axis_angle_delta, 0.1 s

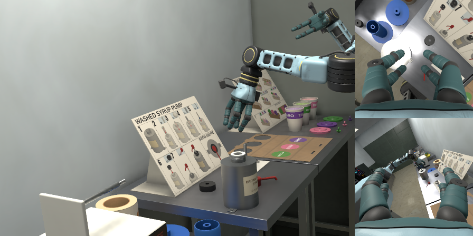R 426 -61 1306, -13 99 -7, 89 8 -44, 112, tips 19 -66 131, 19 66 131, -19 66 131, -19 -66 131. L 361 545 1039, 24 32 -92, 80 -60 0, 35, tips 19 26 131, 19 -26 131, -19 -24 130, -19 24 131. Base. Camera -540 1659 1389, 70 -68 -21, -71 -70 -9

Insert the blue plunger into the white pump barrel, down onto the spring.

right position: 0.0 0.0 0.0; rotation: 0.67 -0.72 0.18 0.1
left position: 3.4 -5.1 0.6; rotation: -0.02 0.03 -1.00 3.0; gripper: 3.6; thumb: 0.0 0.0 0.0; index: 0.0 0.0 0.1; middle: 0.0 -0.1 0.0; ring: 0.0 0.1 0.0
base: 0.0 0.0 0.0
